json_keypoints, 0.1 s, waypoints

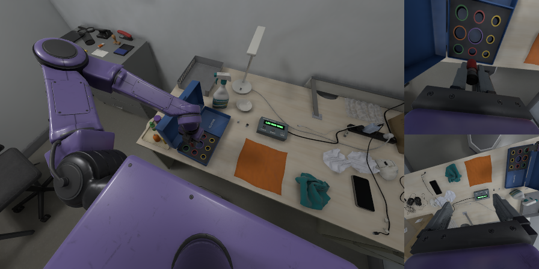R 429 -265 628, 0 0 -100, 0 100 0, 94. L 335 182 171, -1 0 -100, -4 -100 0, 24. Base. Head 25 62. Camera 109 27 751, 43 20 -88, 42 -91 0
{"right": {"points": [428.7, -264.7, 748.3, 428.8, -321.5, 628.2, 428.7, -207.5, 628.3]}, "left": {"points": [335.5, 181.2, 291.2, 334.0, 159.7, 171.1, 335.7, 203.8, 171.3]}, "base": [0.0, 0.0, 0.000], "head": [0.435, 1.082]}

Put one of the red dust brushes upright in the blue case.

{"right": {"points": [428.3, -264.4, 747.7, 428.3, -321.2, 627.7, 428.3, -207.2, 627.8]}, "left": {"points": [334.7, 179.9, 273.1, 334.3, 159.4, 153.1, 335.4, 199.7, 153.0]}, "head": [0.430, 1.081]}
